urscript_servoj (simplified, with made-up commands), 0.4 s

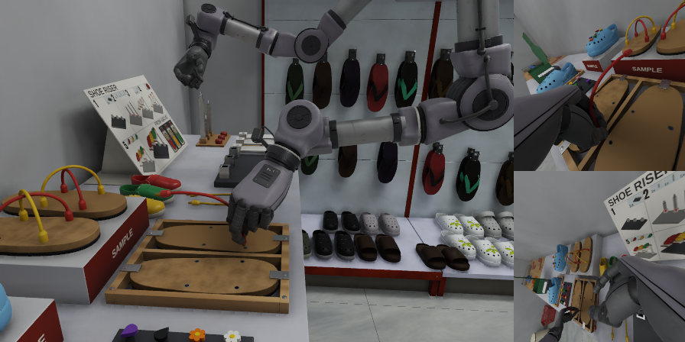R joints 37 -6 73 54 -100 44, 565 -11 302, -55 81 -20, 71 33 -62, 11, tips 15 28 124, 22 65 126, 5 44 74, -11 40 66, -27 38 59. L joints -18 2 99 -34 -58 83, 365 366 60, 21 -5 -98, -41 -91 -4, 0, tips 16 -40 124, 21 -51 123, 5 -59 126, -12 -43 56, -28 -40 51. Torso joints 619. Base. Camera 239 944 390, 16 -93 -34, -99 -17 0
right: servoj([0.6536, -0.0966, 1.2681, 0.9467, -1.7449, 0.7716])
right: rq_move(226)
right: set_thumb([0.015, 0.028, 0.124])
right: set_index([0.022, 0.065, 0.126])
right: set_middle([0.005, 0.044, 0.074])
right: set_ring([-0.011, 0.040, 0.066])
right: set_little([-0.027, 0.038, 0.059])
left: servoj([-0.3170, 0.0428, 1.7308, -0.5988, -1.0195, 1.4496])
left: rq_move(254)
left: set_thumb([0.016, -0.040, 0.124])
left: set_index([0.021, -0.051, 0.123])
left: set_middle([0.005, -0.059, 0.126])
left: set_ring([-0.012, -0.043, 0.056])
left: set_little([-0.028, -0.040, 0.051])
set_torso([0.619])
set_base([0.000, 0.000, 0.0000])

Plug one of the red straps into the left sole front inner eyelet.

right: set_thumb([0.015, 0.028, 0.125])
right: set_middle([0.005, 0.043, 0.074])
right: set_ring([-0.012, 0.041, 0.066])
left: servoj([-0.2988, -0.0668, 1.6118, -0.9472, -1.0045, 1.6577])
left: rq_move(255)
left: set_thumb([0.017, -0.056, 0.117])
left: set_index([0.021, -0.046, 0.121])
left: set_middle([0.005, -0.047, 0.121])
left: set_ring([-0.012, -0.042, 0.056])
left: set_little([-0.027, -0.039, 0.052])
